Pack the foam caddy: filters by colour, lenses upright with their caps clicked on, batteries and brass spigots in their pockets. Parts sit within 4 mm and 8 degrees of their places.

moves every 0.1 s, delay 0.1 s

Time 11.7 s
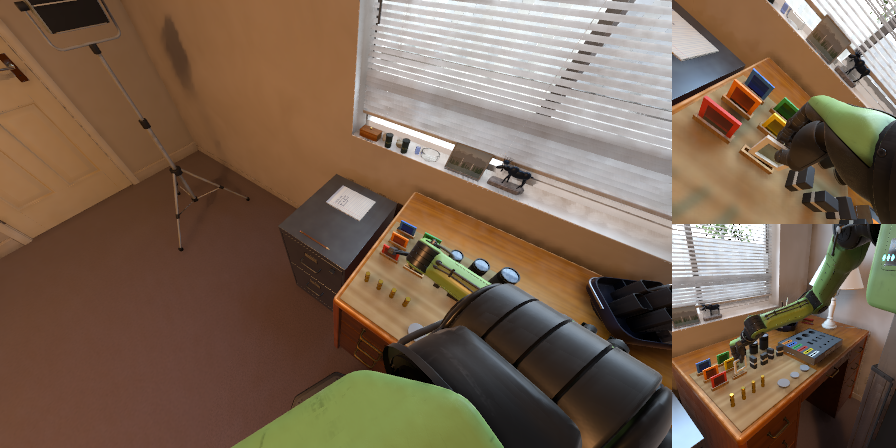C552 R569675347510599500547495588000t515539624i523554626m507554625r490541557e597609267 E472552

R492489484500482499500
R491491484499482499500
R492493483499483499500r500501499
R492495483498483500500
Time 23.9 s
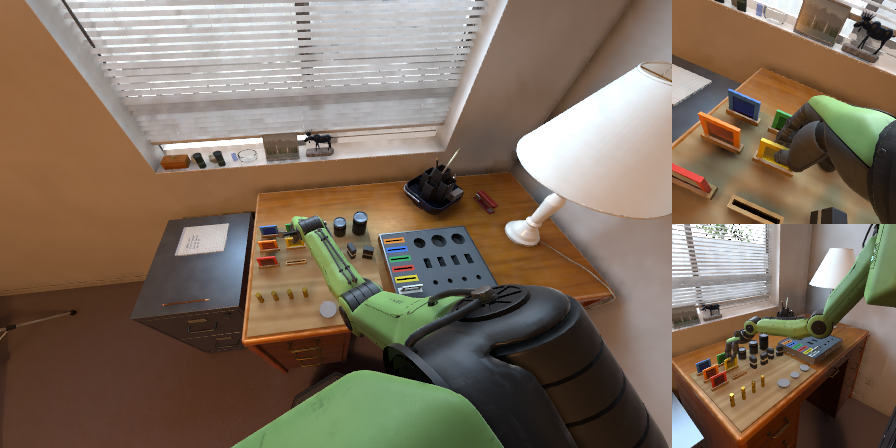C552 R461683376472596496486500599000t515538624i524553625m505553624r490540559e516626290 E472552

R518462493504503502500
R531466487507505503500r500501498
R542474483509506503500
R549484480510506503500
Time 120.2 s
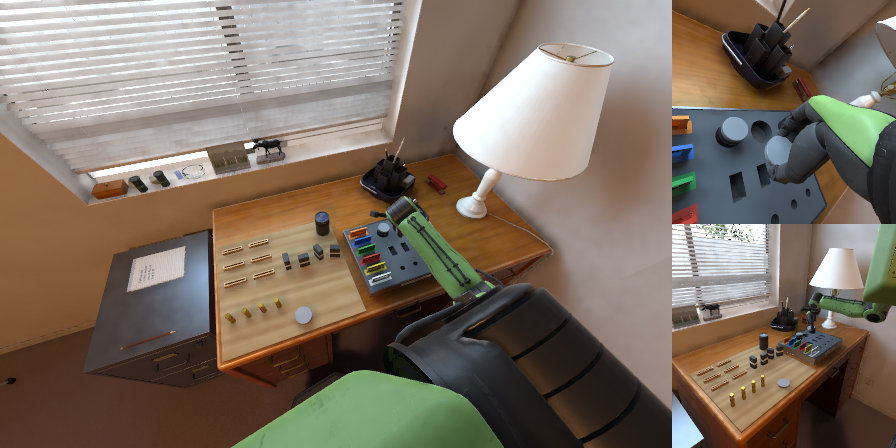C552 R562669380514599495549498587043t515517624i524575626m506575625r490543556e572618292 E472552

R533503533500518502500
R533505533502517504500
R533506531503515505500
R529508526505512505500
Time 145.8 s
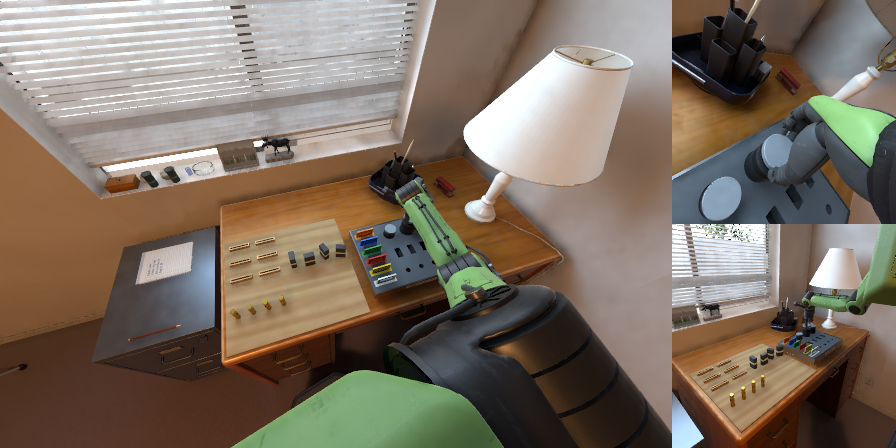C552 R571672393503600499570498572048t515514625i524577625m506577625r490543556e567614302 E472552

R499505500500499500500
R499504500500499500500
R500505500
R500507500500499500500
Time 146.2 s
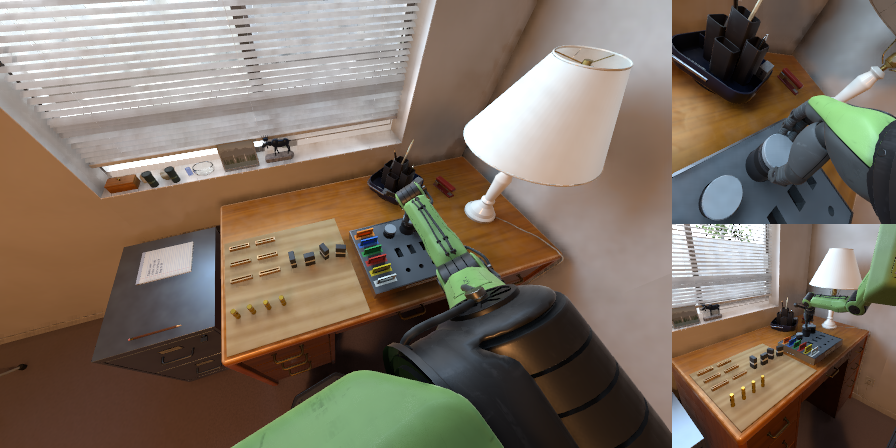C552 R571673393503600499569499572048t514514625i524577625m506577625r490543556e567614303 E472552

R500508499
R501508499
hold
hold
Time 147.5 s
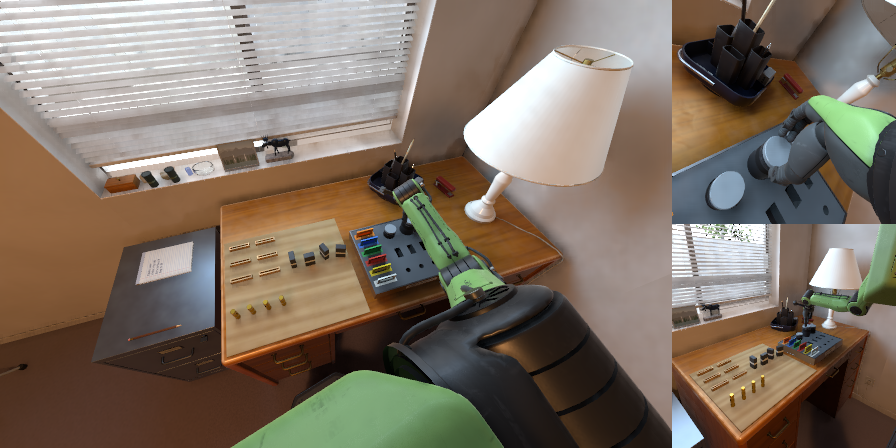C552 R564666391505600500563497577037t515522623i523574625m506574624r490540563e568616300 E472552

R451497482501484502500t500501501i500497500m500497501
R449503481501483504500t500497501i500501500m500502501
R449506481501484505500t501507499i500496500m500497500r500500499
R448508482501484505500t500502500i500498500r500500501
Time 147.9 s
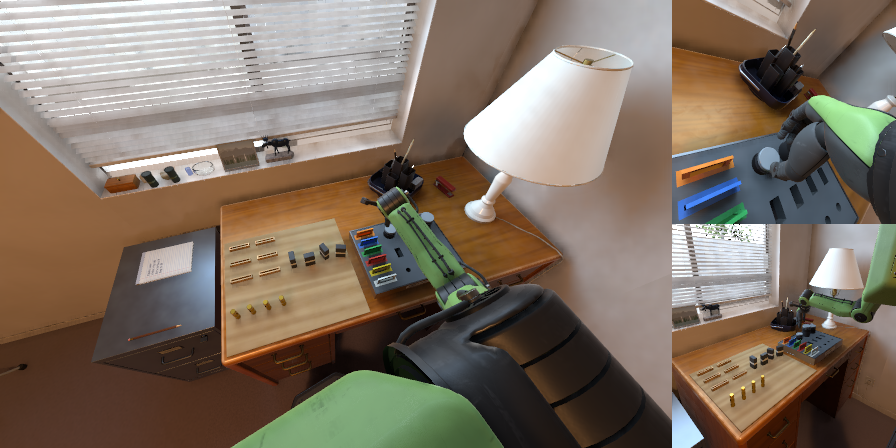C552 R543666383500600502543498590034t515523624i523572625m506573625r490540565e565622292 E472552

R448510482502484506500t500504500r500501500
R449511481502485506500t499498501r500500501
R450512481502485506500t500504500i500498500m500498500r500500499
R450514481501486506500t500498500i500500501m500500501r500499500
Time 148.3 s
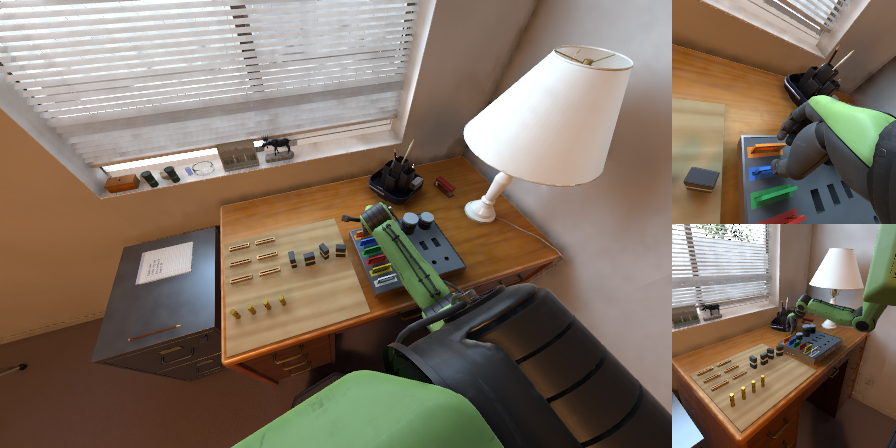C552 R521671375491600504521498598030t515525624i523570625m506570625r490540566e557628283 E472552

R453517482501487506500t500498500
R463518486500490505500i500501500r500500501
R476516491500494503500
R487509496
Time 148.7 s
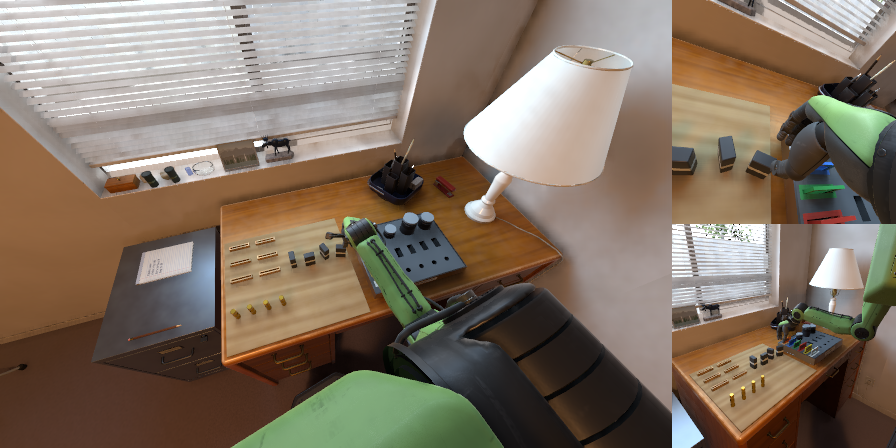C552 R506678369484599503507498600032t515524624i523570625m506571626r490540566e548632278 E472552

R496503498
hold
hold
R499511499499499500500
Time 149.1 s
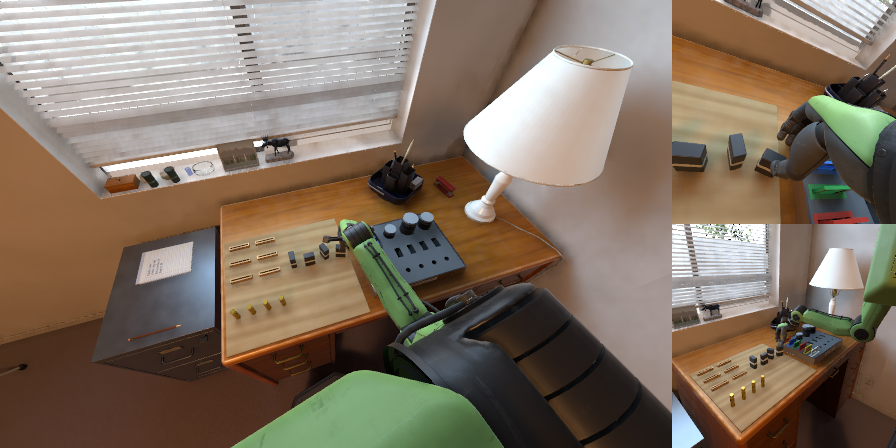C552 R505678368484599502506499600032t515524624i523571625m506571626r490540566e547632277 E472552

R499521498t500504500i500496500m500495500
R499521499499499500500t500505500i500495500m500494500
R500515499i500495500m500494500
R500507500t500504500i500495500m500494500
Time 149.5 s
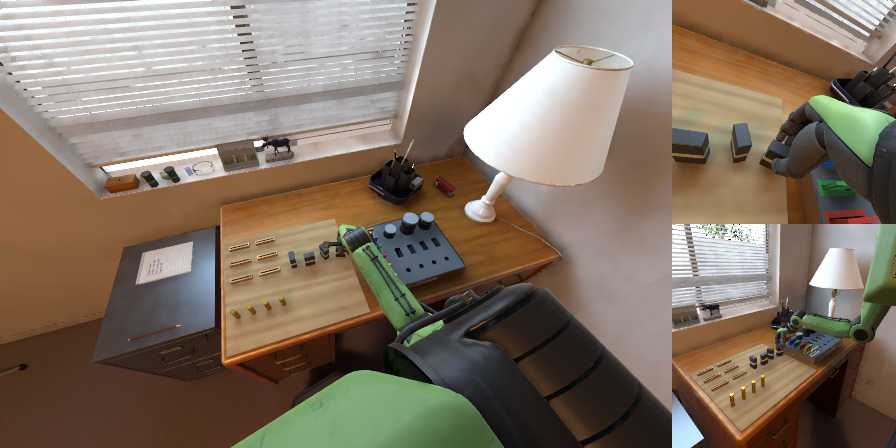C552 R504686367484599501505500600022t515528624i523566625m506565626r490540566e546633277 E472552

R501503500t500504500i500495500m500494499
Ri500495500m500494499
Rt500499500i500495500m500500499
Rt500504499i500499499m500498499
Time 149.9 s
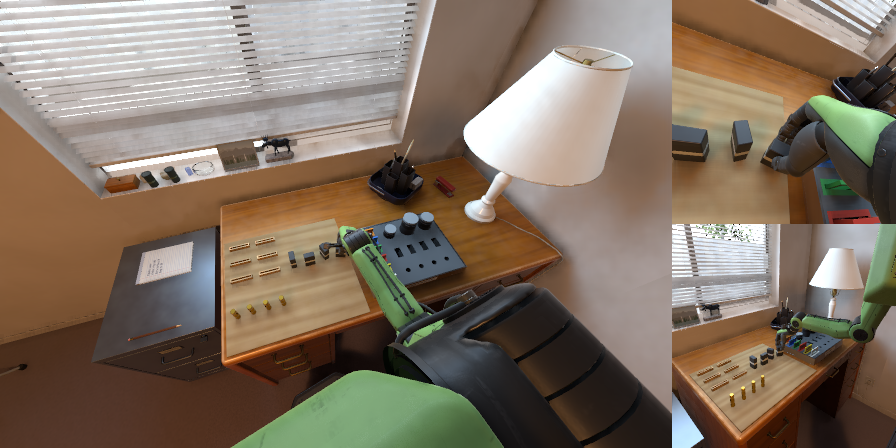C552 R504687368484599501505500600017t515528625i524561626m506561626r490540566e546633277 E472552

Rt501510497i500498498m500496498r500500498
Rt501516496i499496498m500493498r500500497
Rt501515496i499494498r500500497
R500498500t501513496i499493498m499493497r500500497
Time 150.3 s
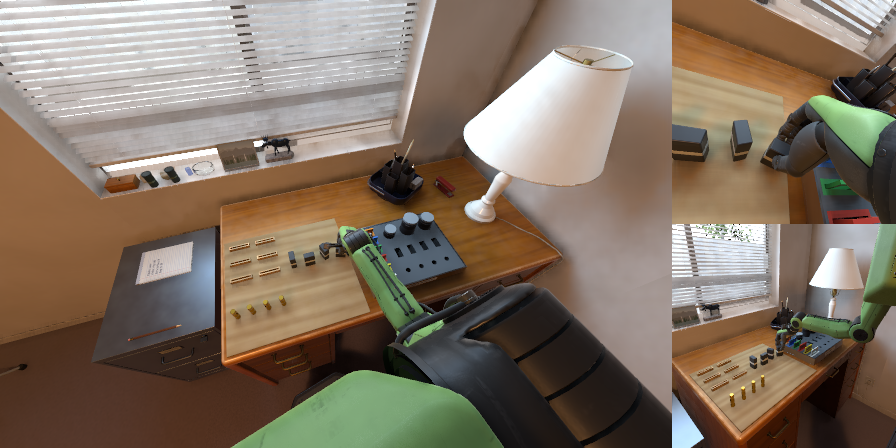C552 R505687367484599501505500600015t516531624i524562625m507562626r490540564e546633277 E472552

R500492500r500500497
R501483500501501500500r500500497
R507470500502503501500r500500497
R514461500503506501500
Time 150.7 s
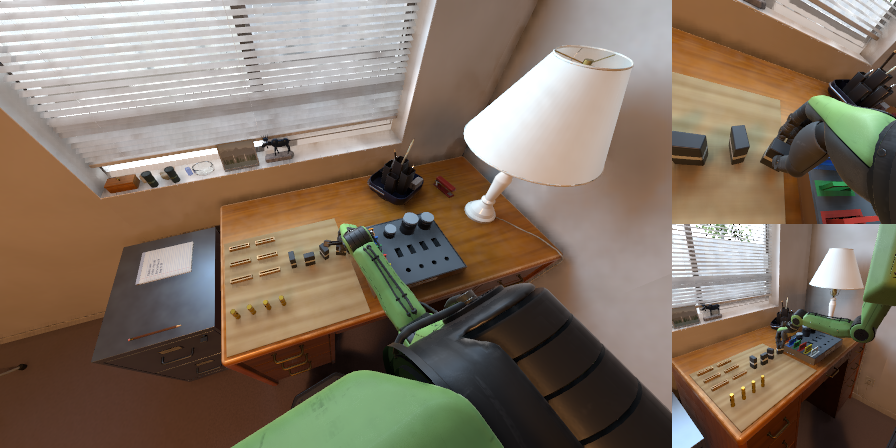C552 R506680368483599503507498600015t516531624i524561625m506561625r490540560e549632276 E472552

R524462500502510501500r500501497
R533469501500515501500
R536479501498517501500
R536487501498517500500r500501499
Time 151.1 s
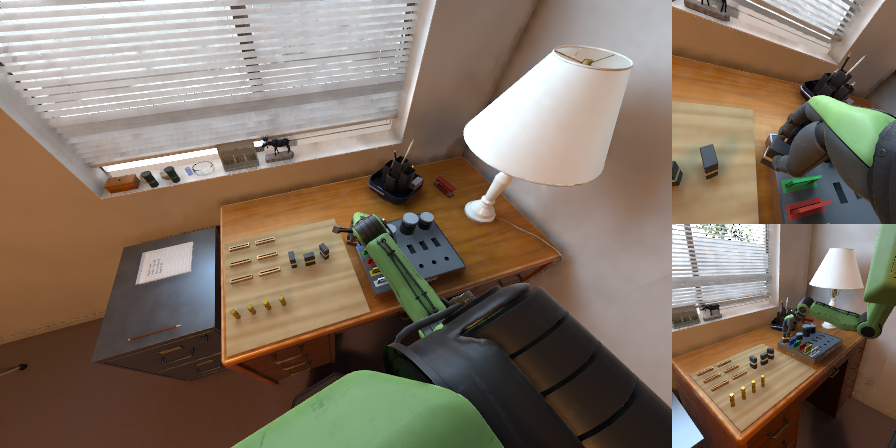C552 R519666368483598507527498596015t516531624i524561625m506561625r490541557e560629278 E472552

R535493501498517500500
R534496501497518500500
R534498501497518500500t500513496r500501499
R533500501498517499500
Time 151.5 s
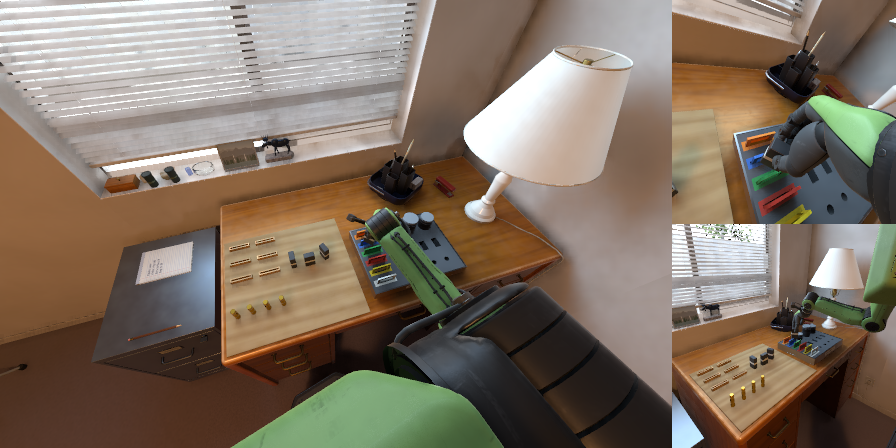C552 R533664369485598508551501586015t515531624i524561625m506561625r490542556e568625281 E472552

R533502501498517499500
R532503500498518499500
R532504500499518499500
R532506500500517499500
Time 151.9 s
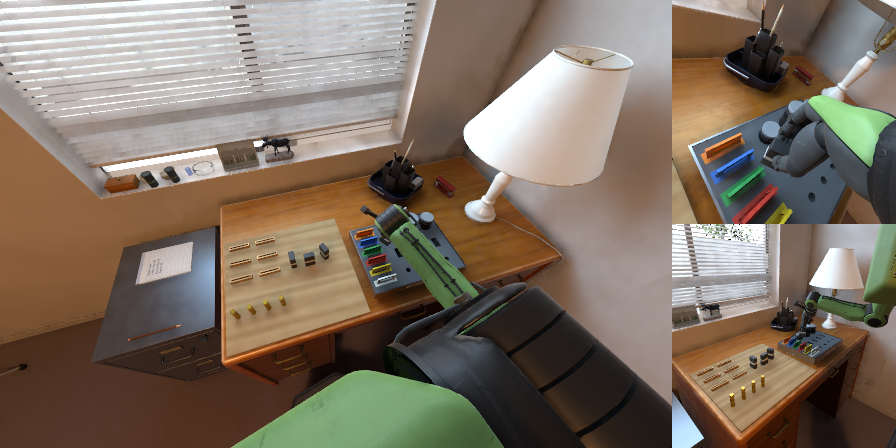C552 R547666369488599509572502570015t515531624i524561625m506561625r490543555e573622283 E472552

R532507500500518499500
R531508500500518499500
R531509501500518499500
R531511500501517499500
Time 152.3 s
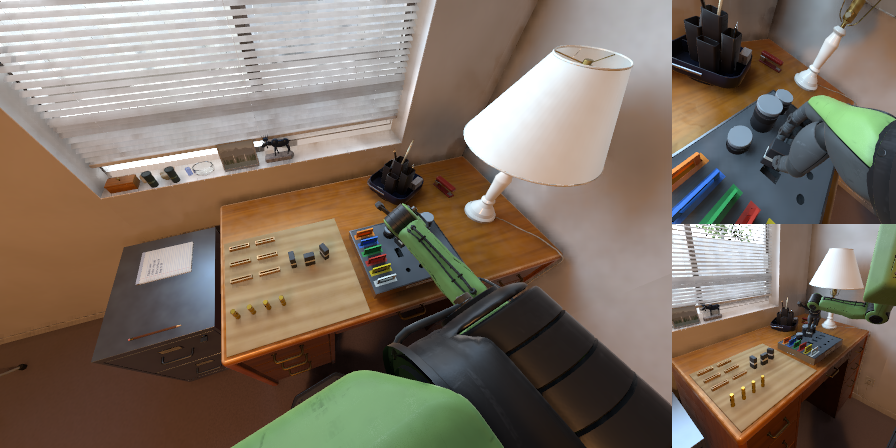C552 R561670369491599512588502548015t515531624i524561625m506561625r490543555e576620284 E472552

R528513499501515500500
R524514499501513500500
R515510500501508500500
R507505500500504500500
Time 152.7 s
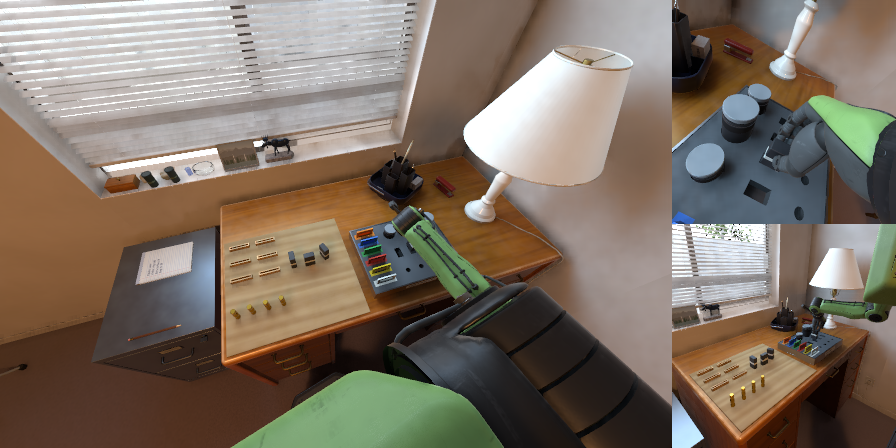C552 R571676369494599515595501531015t515531624i524561625m506561625r490543555e577619285 E472552

R502502499
R500500499
hold
hold
hold
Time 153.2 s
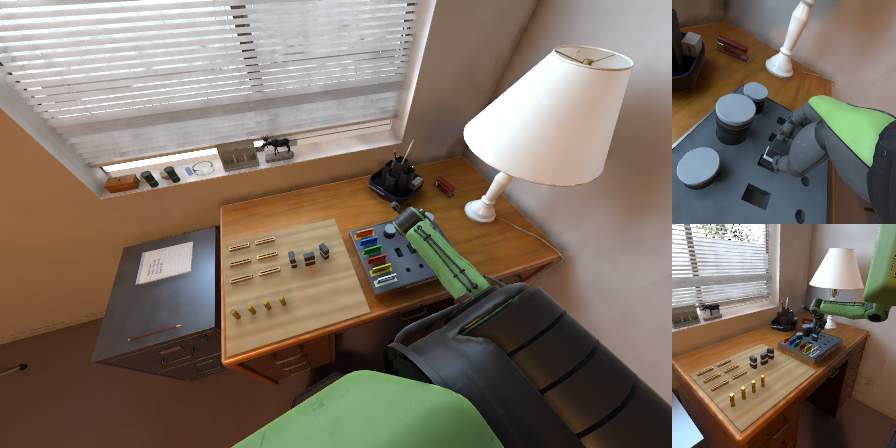C552 R571676369494599515596502530015t515531624i524561625m506561625r490543555e577619286 E472552

R499500501
R499501501499499500500
R499503501
R500505500
R500505500500500501500
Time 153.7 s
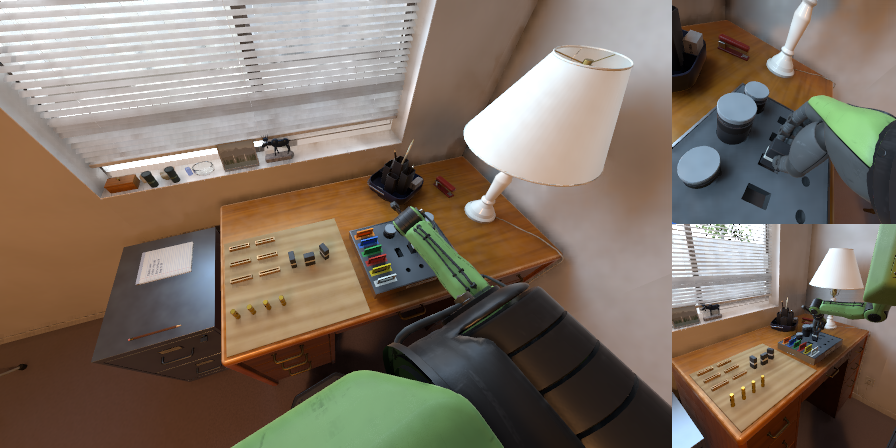C552 R571677370494599514595502530015t515531624i524561625m506561625r490543555e576619286 E472552

R500505500
R500505500
R500505500500500501500
R500505500
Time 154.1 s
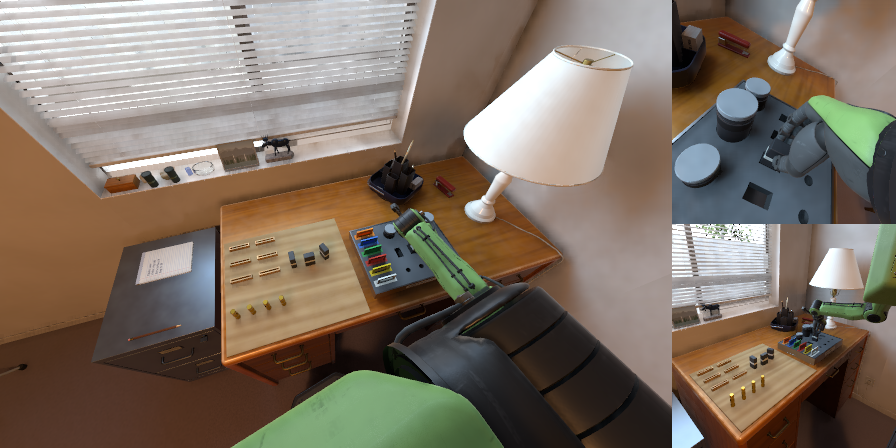C552 R571680370493599513595503530015t515531624i524561625m506561625r490543555e576620286 E472552

R500505500
R499505500500500501500
R499505500
R500505500
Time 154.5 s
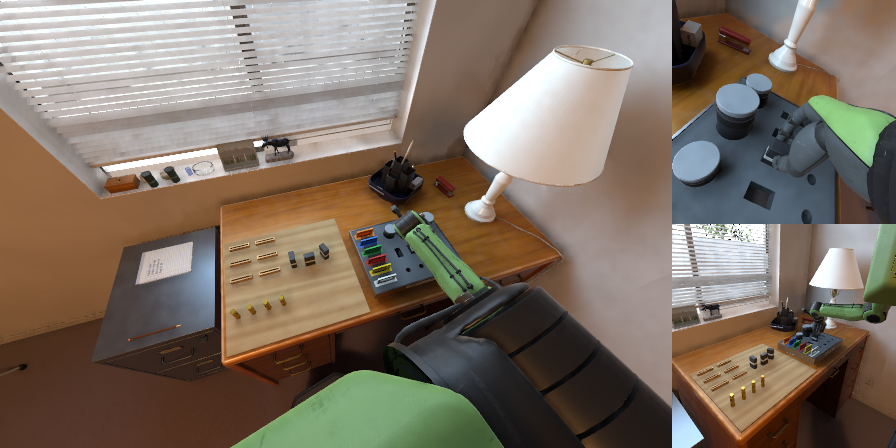C552 R571682370492599513595504530015t515531624i524561625m506561625r490543555e575620286 E472552

R500505500
R499505500499500501500
R499505500
R500505500
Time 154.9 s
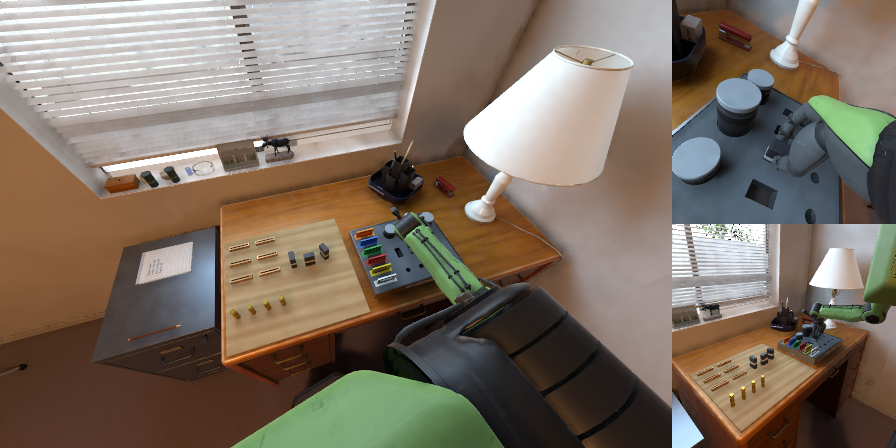C552 R571684370490599513595505530015t515531624i524561625m506561625r490543555e573621286 E472552

R500505499
R499503499
R499501499500500500500
hold
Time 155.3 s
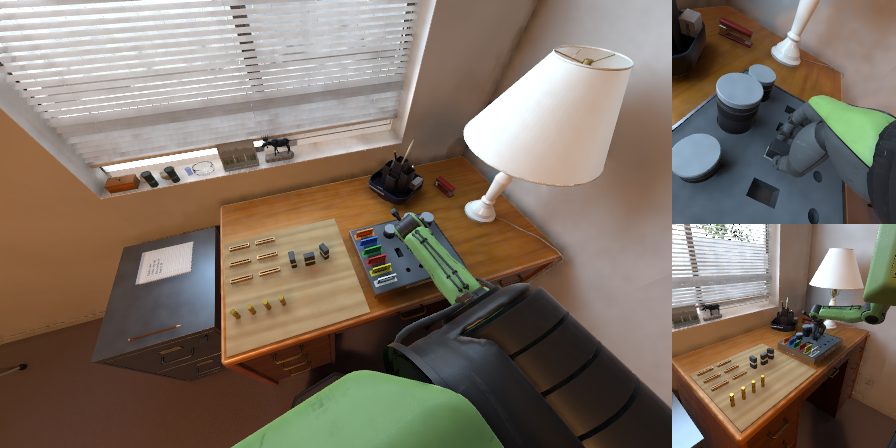C552 R571686370490599512595506530015t515531624i524561625m506561625r490543555e573621286 E472552

hold
Rt501507498i499496499m500496499
R500499500t499500500i500499500m500499500
Rt500499500i500502500m500502500
R499497500t500498500i500503500m500503500
R499490500500500499500t500497500i500504500m500504500
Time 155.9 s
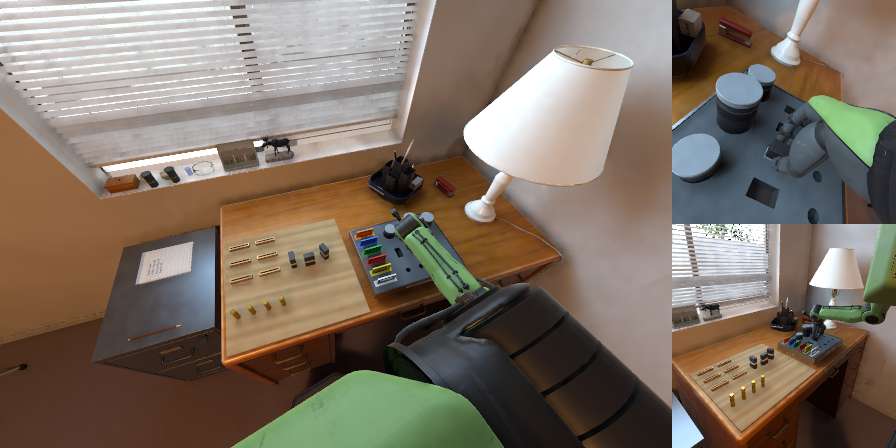C552 R571686370490599512595506530019t515529624i524563625m506563626r490543555e573621286 E472552

R497482500501499498500i500503500
R488477499500495498500i500503500m500504500r500498504
R477476498499489499500t500497500i500504500m500504500r500499505
R469481498498485500500i500504500m500504500r500500506
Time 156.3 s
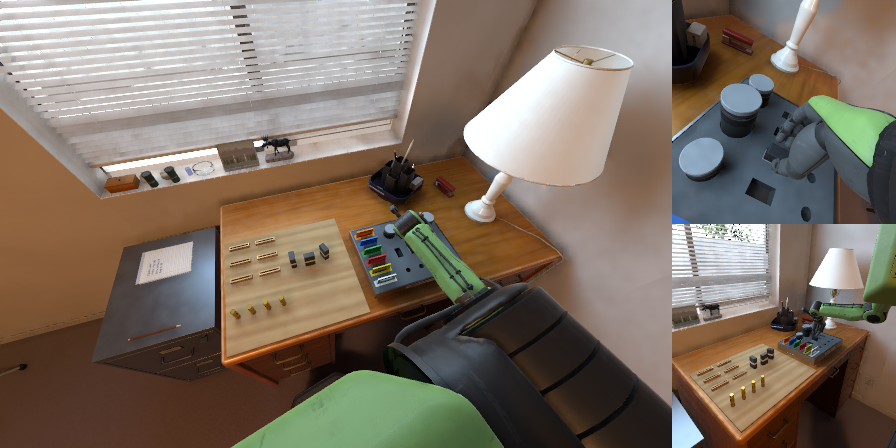C552 R569679369492599513594504533025t515526624i524566625m506567626r490542556e575620285 E472552

R465488497497482501500r500499506
R463493497498481501500r500499505
R463496497498482502500r500499503
R463497497499482502500
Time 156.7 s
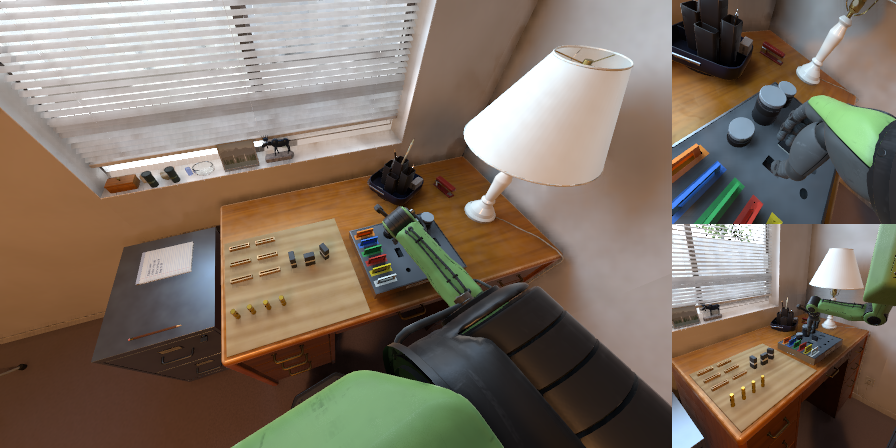C552 R553673368488599506581506559031t515524624i524570625m506570626r490541565e572623283 E472552

R463497497499482502500r500500501
R463498496500481502500
R461499497500481502500
R462500496500482502500
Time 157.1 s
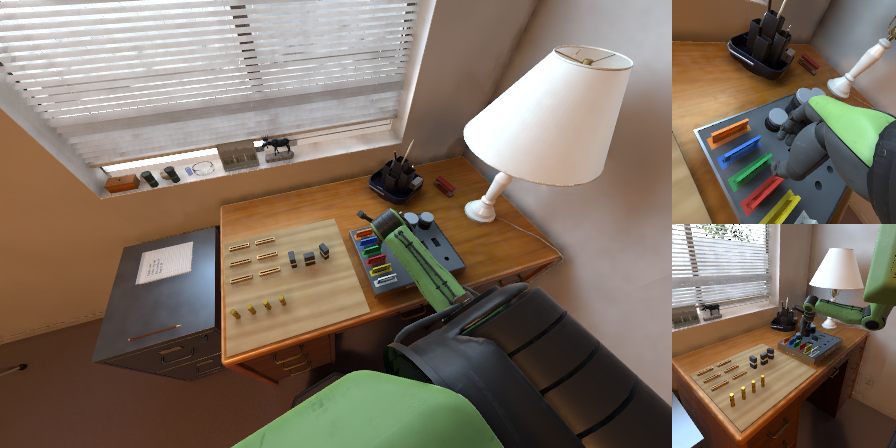C552 R537672366485599502561508579031t515524624i524570625m506571626r490541566e566627280 E472552

R461500496501482502500
R461500496501481501500
R461500496502481501500
R460501496502482501500
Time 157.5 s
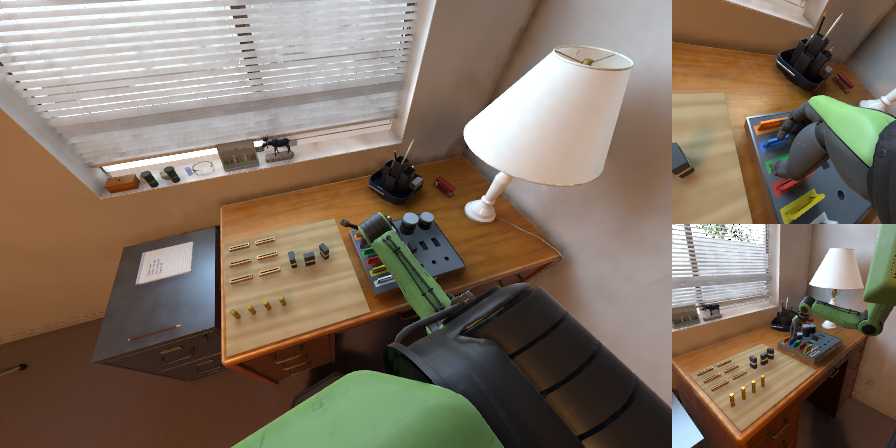C552 R521671364483599498537508593031t515524624i524570625m506571626r490541566e557630278 E472552

R459502495502482501500
R458503495502482501500
R458503495503482500500
R457503495503482500500
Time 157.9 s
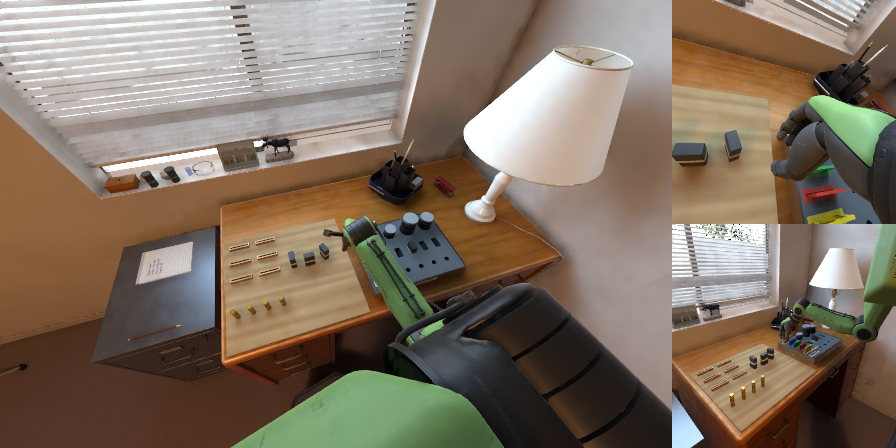C552 R503672362483599497511505599031t515524624i524570625m506571626r490541566e545633276 E472552

R456504495503482500500
R455507494503482499500
R457509494503482499500
R464510495502486499500
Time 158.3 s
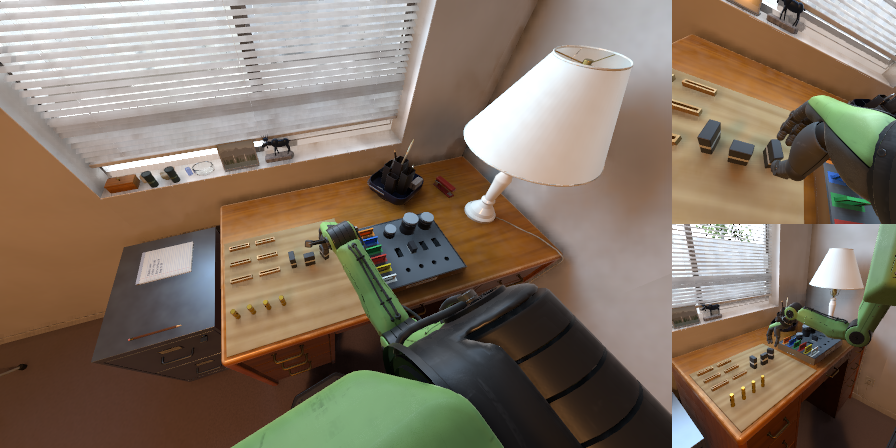C552 R485675360485599497483501599031t515524624i524570625m506571626r490541566e532634274 E472552

R475511496501490499500
R486508498
R495503499500498500500
hold
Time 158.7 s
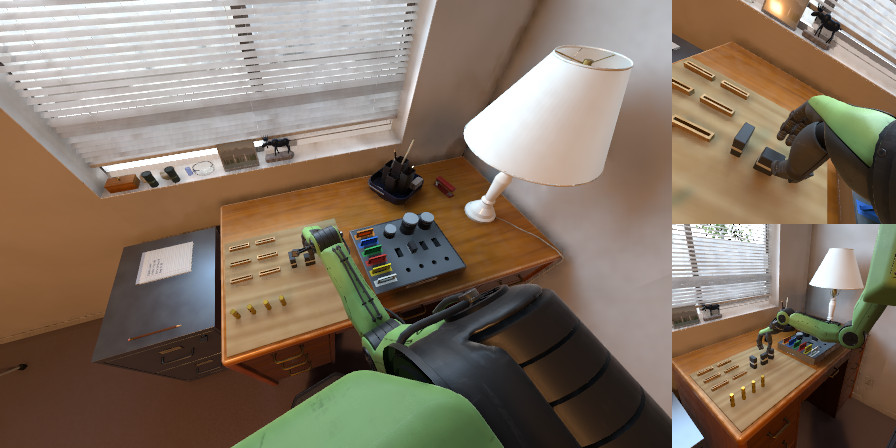C552 R476679359487599496471500596031t515524624i524570625m506571626r490541566e527634274 E472552

hold
R500510500
R500520500500499500500t500504500i500497500m501495499
R500521500i500496500
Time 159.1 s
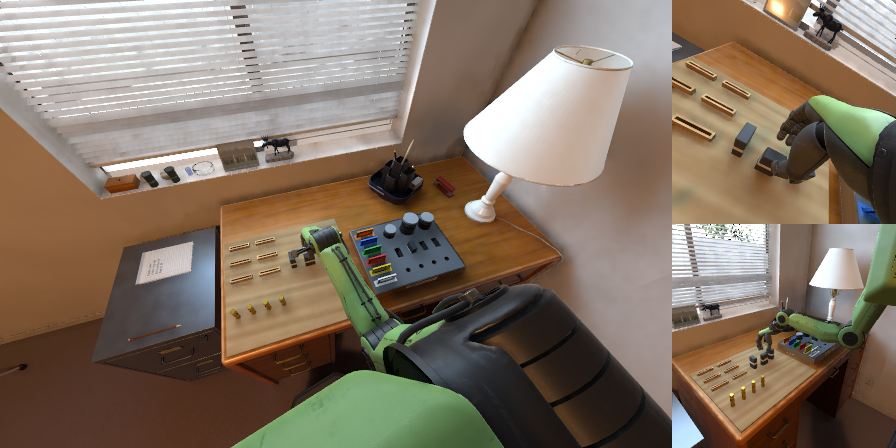C552 R476681359488599496470500596031t515524624i524570625m506570626r490541566e527634274 E472552

R501514500t500504500i500496500m500495500
R501507500500500500500t500504500i500496500m500496500
R501503500t500504500i500496500m500496500
R500501500t500504500i500496500m500495500
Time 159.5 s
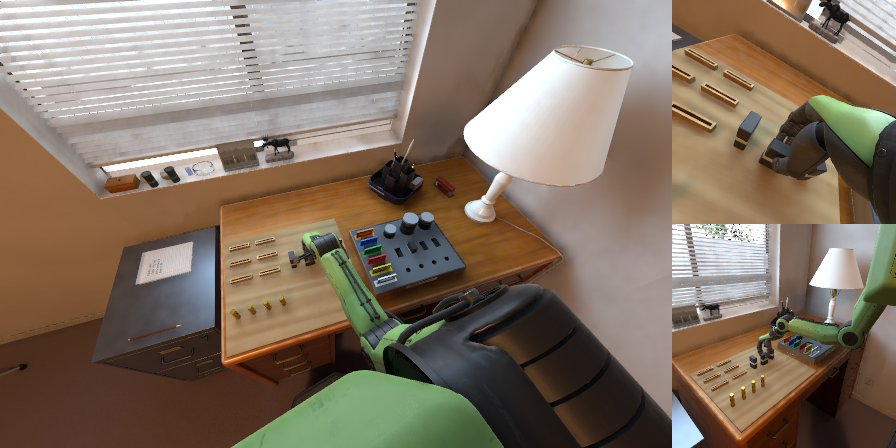C552 R476687359488599496470500595020t515529624i524565625m506564625r490541566e527634274 E472552

Rt500501500i500496500m499500500
Ri499500500m500499500
Rt501507498i499498499m500497498r500500499
Rt501512497i499496499m500494498r500500497
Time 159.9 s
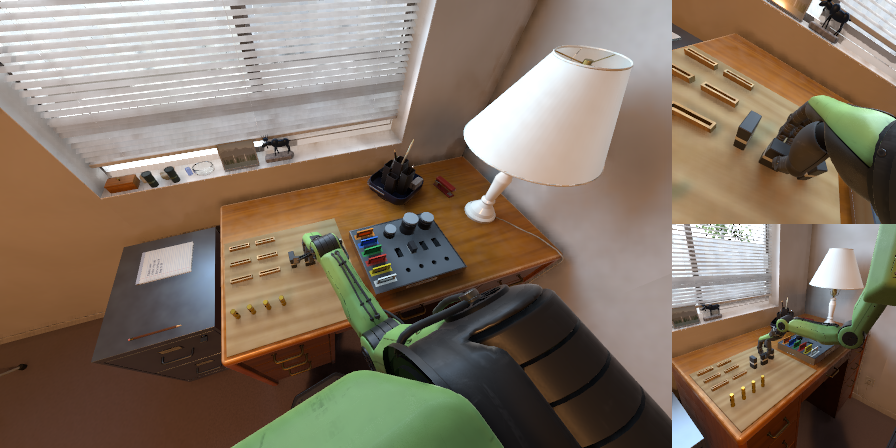C552 R476687359488599497470500595017t515530624i523563625m506563625r490541566e527634274 E472552

Rt501514496i499494498m500493497
R500498500r500500497
R500491500t501513496i500493498m499493497r500500497
R501481500501500501500r500500497
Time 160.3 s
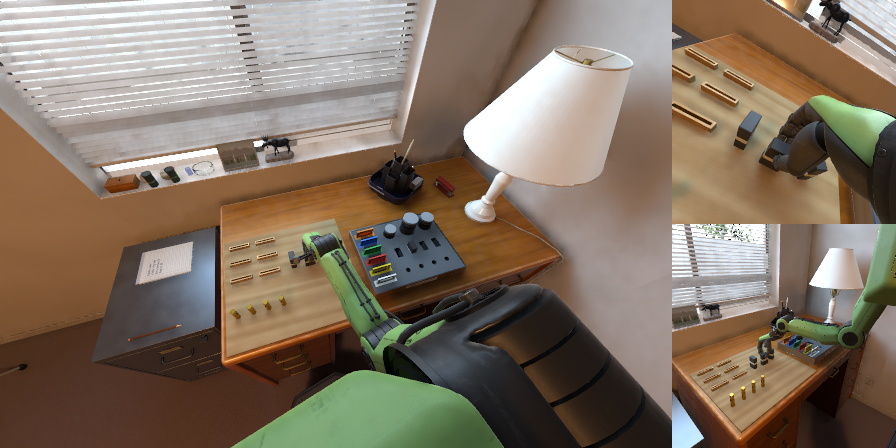C552 R476685359488599496470500595015t515532624i523562625m507562625r490541562e527634274 E472552

R507468501502502501500r500500497
R514458502503505502500
R524456503503509502500r500501497
R534459504502512502500
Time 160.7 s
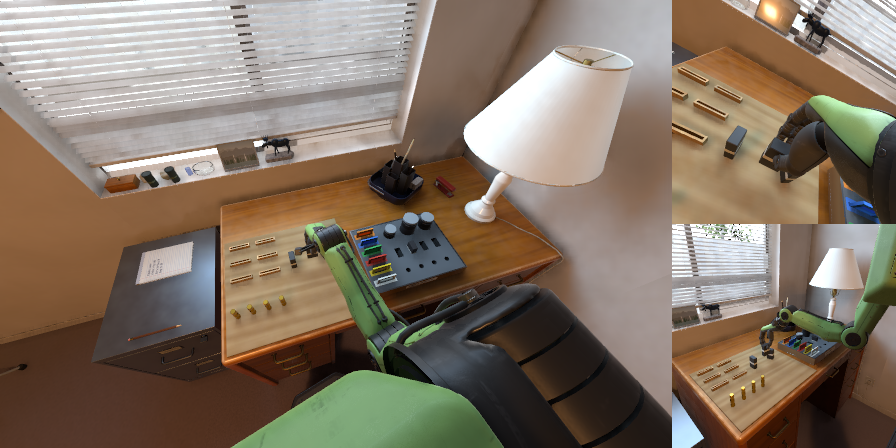C552 R480672360485599501475496597015t515532624i524562625m506562625r490541559e530634273 E472552

R541467505501515501500
R545474506500517501500r500501499
R548481506499518500500
R548486507498518499500
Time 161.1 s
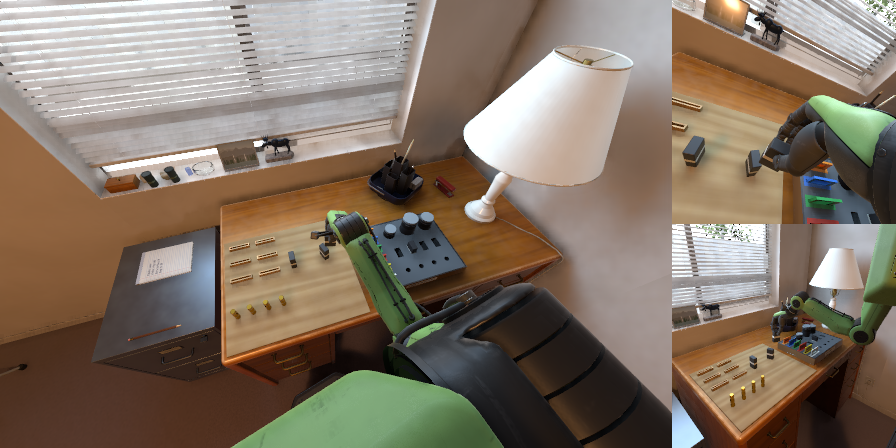C552 R501657362484599505501495600015t515532624i524562625m506562625r490542557e548633276 E472552

R547490507498518498500
R545493506498518498500
R544496506498518498500
R543498506498518498500
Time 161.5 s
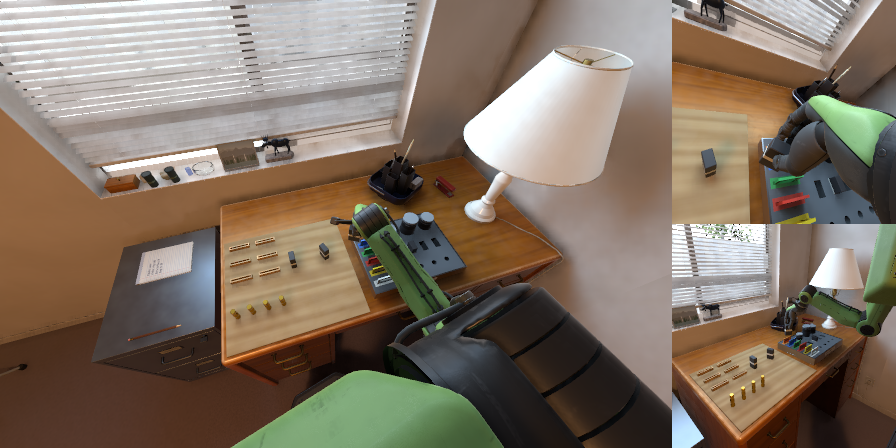C552 R518654365487599506525497597015t515532624i524562625m506562625r490542556e559629279 E472552

R543500505498518497500
R542501505498518497500
R541503505499518498500
R540504505499519498500
